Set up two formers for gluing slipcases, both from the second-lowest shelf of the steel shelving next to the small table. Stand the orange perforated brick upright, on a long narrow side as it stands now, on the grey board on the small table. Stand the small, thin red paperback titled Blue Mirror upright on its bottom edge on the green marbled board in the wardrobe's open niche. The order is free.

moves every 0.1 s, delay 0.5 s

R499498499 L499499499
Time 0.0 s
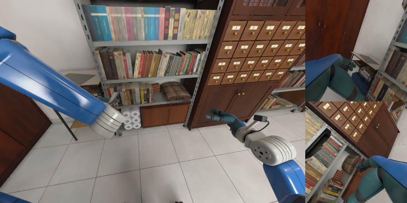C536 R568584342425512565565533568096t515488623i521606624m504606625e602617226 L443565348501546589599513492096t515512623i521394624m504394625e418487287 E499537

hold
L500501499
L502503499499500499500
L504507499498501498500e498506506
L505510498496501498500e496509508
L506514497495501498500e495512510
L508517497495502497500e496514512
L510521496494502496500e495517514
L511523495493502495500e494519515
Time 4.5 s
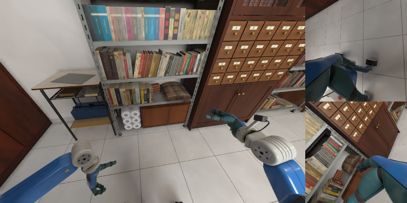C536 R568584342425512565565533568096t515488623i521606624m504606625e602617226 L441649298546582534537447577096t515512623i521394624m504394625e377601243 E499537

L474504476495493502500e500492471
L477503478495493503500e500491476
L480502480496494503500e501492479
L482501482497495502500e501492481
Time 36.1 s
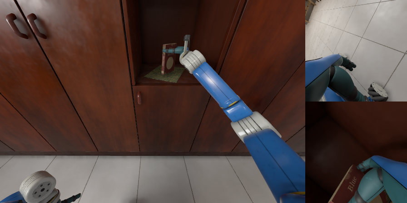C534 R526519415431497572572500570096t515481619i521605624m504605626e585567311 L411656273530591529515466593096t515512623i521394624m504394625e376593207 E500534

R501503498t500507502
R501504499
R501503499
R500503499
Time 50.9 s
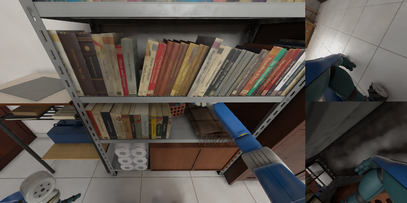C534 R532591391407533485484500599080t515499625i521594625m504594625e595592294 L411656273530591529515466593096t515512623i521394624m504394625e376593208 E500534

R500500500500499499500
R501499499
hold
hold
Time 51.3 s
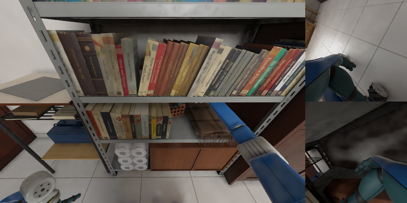C534 R530596392416550477474500597080t515499625i521594625m504594625e592586300 L411656273530591529515466593096t515512623i521394624m504394625e376593208 E500534

R500505499501500498500
R499511499502500496500
R499515499502500495500
R499513500502500495500
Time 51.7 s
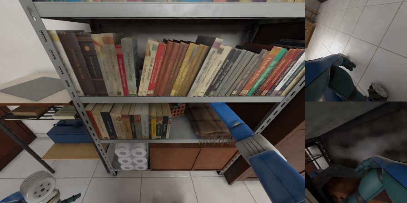C534 R530597392419553476472500596080t515499625i521594625m504594625e591585301 L411656273530591529515466593096t515512623i521394624m504394625e376593208 E500534

R500508500
hold
R500499499
Rt500504500i500495500m500495500
hold
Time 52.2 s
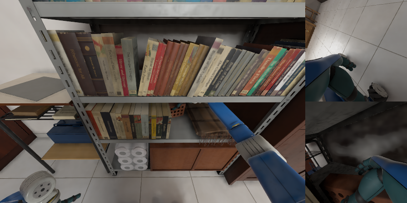C534 R530601392421557477472500596080t515499625i521594625m504594625e591586300 L411656273530591529515466593096t515512623i521394624m504394625e376593208 E500534

Ri500495500m500495500
Rt500503500i500495500m500495500
Rt500503500i500495500m500495500
Rt500503500i500495500m500495500
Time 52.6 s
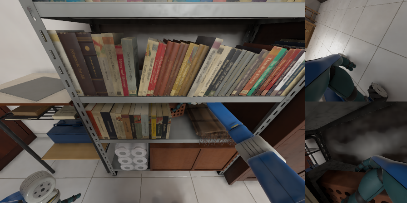C534 R530603392423559477472500596080t515499625i521594625m504594625e591587300 L411656273530591529515466593096t515512623i521394624m504394625e376593208 E500534

Rt500503500i500495500m500495500
Rt500503500i500495500m500495500
Rt500503500i500495500m500495500
Rt500504500i500495500m500495500
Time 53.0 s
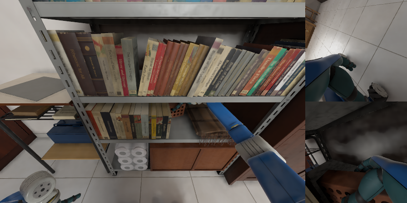C534 R530603392423559477472500596068t515504625i521587625m504587625e591587300 L411656273530591529515466593096t515512623i521394624m504394625e376593208 E500534

Rt500504500i500495500m500495500
Rt500504500i500495500m500495500
Rt500504500i500495500m500495500
Rt499500500i500500499m500500499
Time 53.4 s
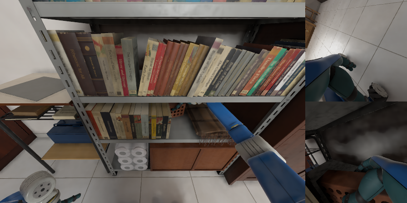C534 R530603392423559477472500596059t515507625i521581625m504581625e591587300 L411656273530591529515466593096t515512623i521394624m504394625e376593208 E500534

Rt500515498i500490498m500495498
Rt502532493i499480495m500490497
Rt504543487i499472492m500485496
hold
Rt504543486i499471491m500483495
hold
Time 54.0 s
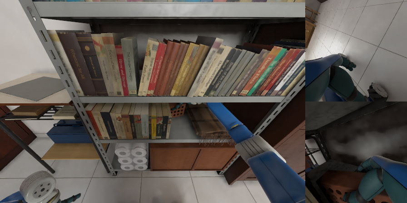C534 R530603393423559477472500596050t515511625i521576625m504576625e591587300 L411656273530591529515466593096t515512623i521394624m504394625e376593208 E500534

Rm501483495
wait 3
R501499500
hold
hold
R501496500499501500500
R501493500
R501490500
R501488500500501501500
R502485500501503501500
R502484500501506501500
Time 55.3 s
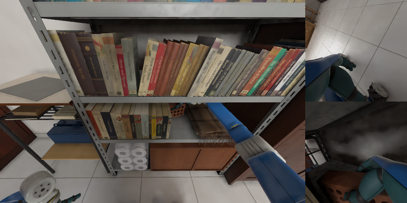C534 R530603393423559477472499596045t515514625i520574625m504574625e591587300 L411656273530591529515466593096t515512623i521394624m504394625e376593208 E500534

R502485499501510500500
R503489499500514500500t511543486e518499488
R505489498500517500500
R506490496501519501500
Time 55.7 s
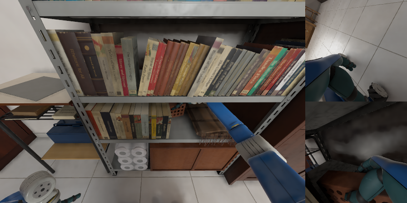C534 R530603392423559477472501596046t513514624i519574625m504575625e592586300 L411656273530591529515466593096t515512623i521394624m504394625e376593207 E500534

R505491493501520501500
R505495490500520500500
R504494488500520500500
R504494486500520501500t511544486m500483495
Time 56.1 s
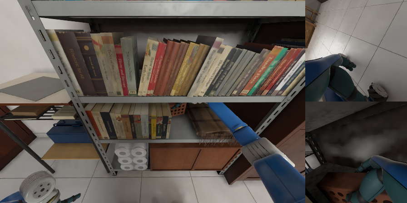C534 R531600393421559487484501599046t510514624i519573625m504575625e596586296 L411656273530591529515466593096t515512623i521394624m504394625e376593207 E500534

R504494484501520501500
R504494483500521501500
R504494481500521501500
R504494480500521501500
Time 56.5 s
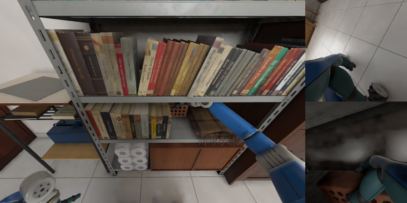C534 R532600392420560508511501599046t511514624i519574625m504575625e605586289 L411656273530591529515466593096t515512623i521394624m504394625e376593207 E500534

R505495480501520500500
R505494482501520500500
R505495485500520500500
R506495487500521500500
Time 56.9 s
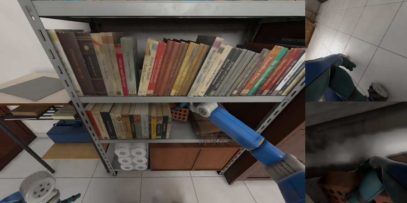C534 R534600387425559530537500593045t513513625i519574625m503574625e608591283 L411656273530591529515466593096t515512623i521394624m504394625e376593207 E500534

R507496490500521500500e483512504
R508496493500520500500e483509506
R509496495500520500500e483507508
R510496495500519500500e483507509
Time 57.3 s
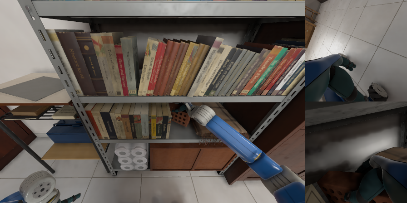C534 R536600381436559549561500579045t514513625i519574625m503574625e604600278 L411656273530591529515466593096t515512623i521394624m504394625e376593207 E500534

R510495496500517500500e485505509
R509495497500514500500e488503508
R506494498500510500500e491501506
R504495498500507500500e494500504
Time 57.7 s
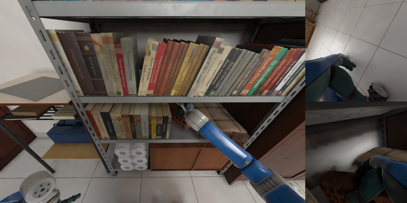C534 R540601378452559565580500559045t514513625i519574625m503574625e598605279 L411656273530591529515466593096t515512623i521394624m504394625e376593207 E500534

R502494498e497499503
Re499500501
hold
hold
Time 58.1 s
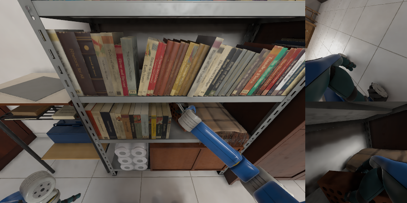C534 R544601378468559574592500539045t514513625i519574625m503574625e592607282 L411656273530591529515466593096t515512623i521394624m504394625e376593207 E500534

hold
hold
R500492497
hold
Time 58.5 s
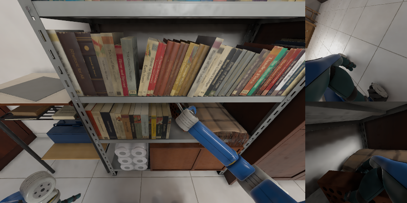C534 R545601378473559576594500533045t514513625i519574625m503574625e591608283 L411656273530591529515466593096t515512623i521394624m504394625e376593207 E500534

R500492497
hold
hold
Rt507544485m502485495 B499500500
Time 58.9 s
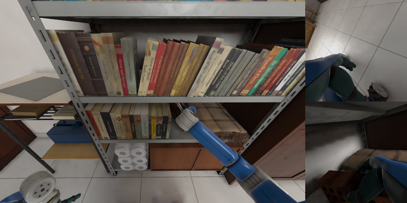C534 R545601378473559576594500534045t514513625i519574625m503574625e591608283 L411656273530591529515466593096t515512623i521394624m504394625e376593207 E500534

B494500500
B486500500
B477500500
B468500501
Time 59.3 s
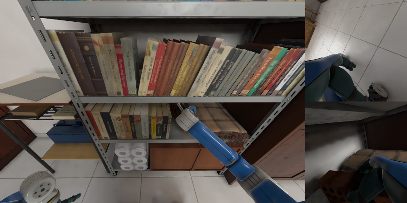C534 R545601378473559576594500534045t514513625i519574625m503574625e590608283 L411656273530591529515466593096t515512623i521394624m504394625e376593207 E500534

B461500501
B454500501
B448500501
B442500501
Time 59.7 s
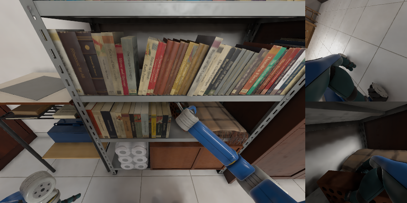C534 R545601378473559576594500534045t513514624i519574625m503574625e590608282 L411656272530591528515466593096t515512623i521394624m504394625e376593206 E500534

B437500501
B433500501
B429500502
B428500502
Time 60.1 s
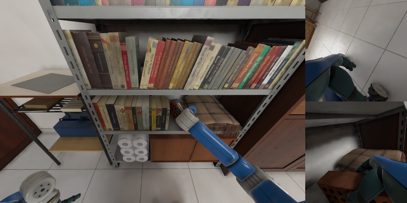C534 R545601378473559576594500534045t513514624i519574625m503574625e590608282 L411656273530591529515466593096t515512623i521394624m504394625e376593207 E500534

B427500501
B426500501
B428499502
B429499502
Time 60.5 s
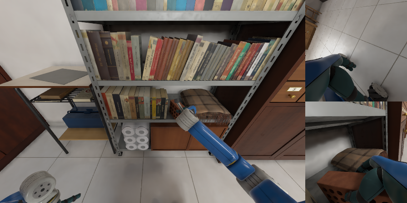C534 R545601378473559576594500534045t513514624i519574625m503574625e590608282 L411656273530591528515466593096t515512623i521394624m504394625e376593207 E500534

B431500501
B435501501
B440500501
B446500501
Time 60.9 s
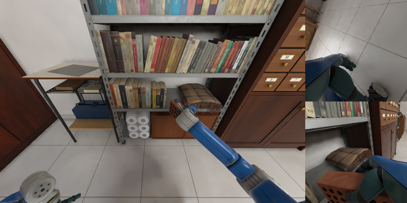C534 R545601378473559576594500534045t513514624i519574625m503574625e590608283 L411656273530591529515466593096t515512623i521394624m504394625e376593207 E500534

B451500501
B458500501
B466500501
B474500501
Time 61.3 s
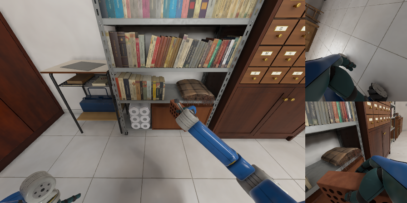C534 R545600378473559576594500534045t513514624i519574625m503574625e590608283 L411656273530591529515466593096t515512623i521394624m504394625e376593207 E500534

B482500500
Rt510544486m500484495 B490500500
B498501501
B505504505
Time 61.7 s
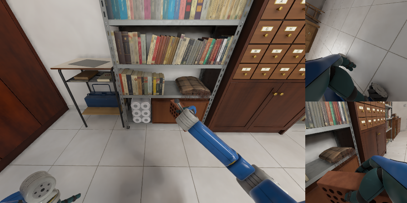C534 R545600378473559576594500534045t513514624i519574625m503574625e591608283 L411656273530591529515466593096t515512623i521394624m504394625e376593208 E500534

B512509510
B517515515
B523520520
B528525525
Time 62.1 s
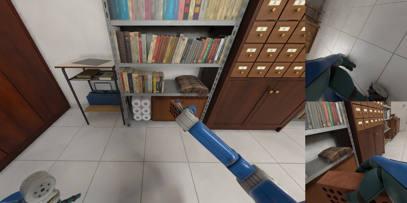C534 R545601378473559576594500534045t513514624i519574625m503574625e590608283 L411656273530591529515466593096t515512623i521394624m504394625e376593207 E500534

B533529530
B537533534
Rt507544485i502472491m502485495 B541537538
B545542542
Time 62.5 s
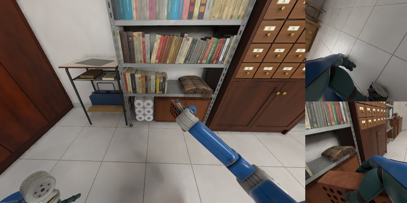C534 R545601378473559576594500534045t515513625i519574625m502574625e590608283 L411656273529591529515466593096t515512623i521394624m504394625e375593207 E500534

B548544545
R499493497 B551547547
B552548548
B553549550
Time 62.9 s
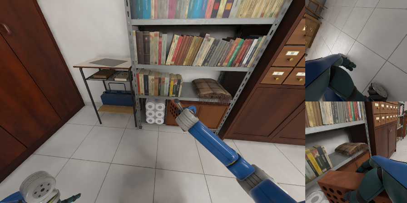C534 R545601378473559576594500534045t515513625i519574625m502574625e590608283 L411656273530591529515466593096t515512623i521394624m504394625e375593207 E500534

B555550552
B554550551
B554551551
Rt510544485m500483494 B552549549
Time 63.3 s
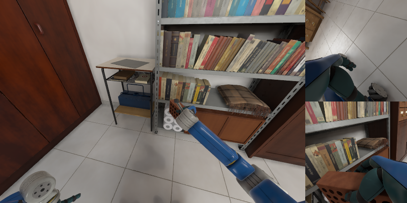C534 R545601378473559576594500534046t513514624i522573625m503574625e590608283 L411656273530591529515466593096t515512623i521394624m504394625e375593207 E500534

B551547548
B549545546
B547543543
B543539540
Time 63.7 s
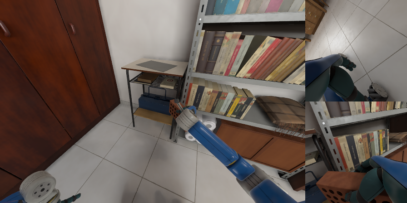C534 R545601378473559576594500534045t513514624i522573625m503574626e590608283 L411656273530591529515466593096t515512623i521394624m504394625e375593207 E500534

B538535536
R502493496501500501500 B534531532
B530526527
B525522523
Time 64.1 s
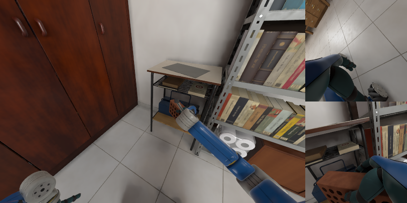C534 R545601378473559576594500534045t514514624i522574625m502574625e590608283 L411656273530591529515466593096t515512623i521394624m504394625e376593207 E500534

B519517518
B513512512
B508506507
hold
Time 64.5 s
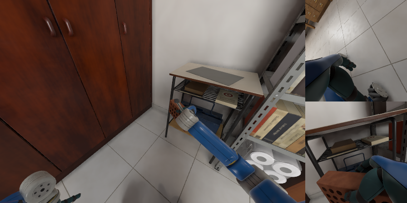C534 R545601378473559576594500533045t514513624i522574625m502574625e591608282 L411657273530591529514466593096t515512623i521394624m504394625e376593207 E500534

hold
hold
hold
hold
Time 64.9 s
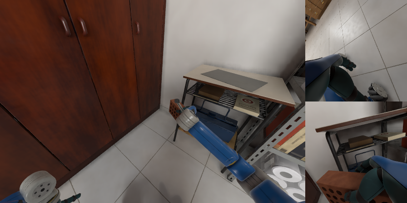C534 R545601378473559576594500533045t514513624i522574625m502574625e591608282 L412657273530591529514466593096t515512623i521394624m504394625e377593207 E500534

R506486494501499500500
R514477490501498500500t510544485
R522465486501497500500
R525459484500496500500
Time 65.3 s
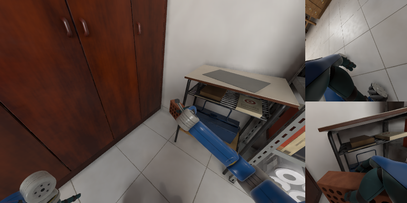C534 R545601378473559576594500533045t514513624i522574625m502574625e591608283 L411656273530591529515466593096t515512623i521394624m504394625e376593207 E500534

R529453482500496500500e526482495
R531449481500496500500e527479495
R530445481e524478499
R528443482501499500500e518479503
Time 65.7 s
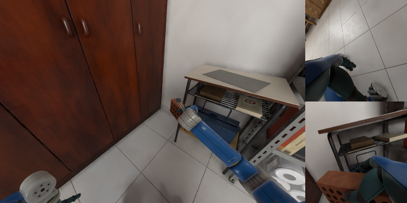C534 R547598376472559576594500535045t514514624i522574625m502574625e593607282 L411656273530591529515466593096t515512623i521394624m504394625e376593207 E500534

R525443483e514476508
R524441484e513473510
R523440484e510471513
R522440484501501501500e509469513
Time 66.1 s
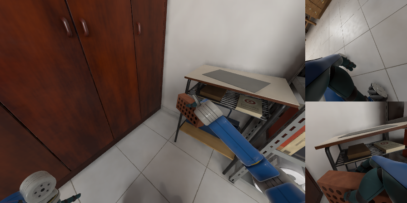C534 R558583370468559574592500540045t516513625i522574625m502574625e602601279 L411657273530591529515466593096t515512623i521394624m504394625e376593207 E500534

R522441484e514462509
R522441484500502500500t507544485m502485495e524450501
R524441486e529440491
R526443490501502500500e529437482
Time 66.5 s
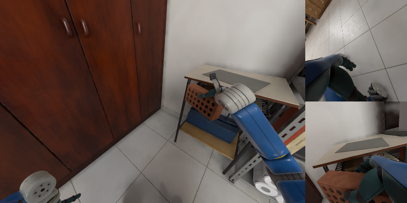C534 R568563365467559574591500541045t516513625i522574625m502574625e608592281 L411656273530591529515466593096t515512623i521394624m504394625e376593207 E500534

R532451502501502500500e526443475
R538461515501502500500e518456478
R541475528501502500500e507478490 Le500500501
R540487536501502501500e499494502 Le500501500
